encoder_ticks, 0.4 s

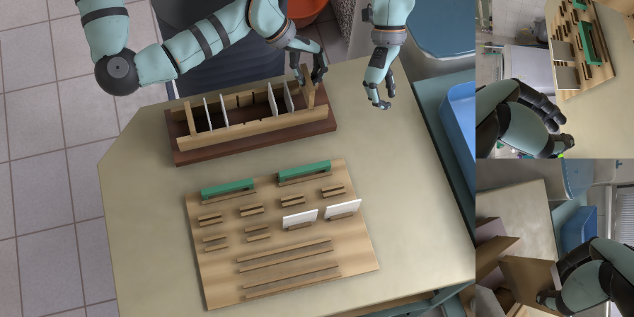R joints 73 18 -78 114 50 -83 35, 365 131 127, 58 -5 -81, -2 100 -8, 7, tips 13 29 105, 18 49 105, 2 48 104. L joints 63 86 -72 133 47 -56 42, 465 264 167, 41 34 -85, -64 77 0, 12, tips 13 -27 105, 17 -51 105, 4 -52 105. Torso joints 255. Base. Camera 974 -102 1232, -39 4 -92, 22 97 -5
2879,2249,1155,3349,2617,1102,2448,7,13,29,105,18,49,105,2,48,104,2760,3030,1228,3561,2581,1413,2528,12,13,-27,105,17,-51,105,4,-52,105,255,0,0,2048

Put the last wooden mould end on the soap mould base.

2876,2254,1160,3330,2635,1137,2428,0,13,43,100,18,43,103,3,42,101,2760,3030,1229,3561,2581,1414,2528,13,12,-27,105,17,-51,105,4,-52,105,255,0,0,2048
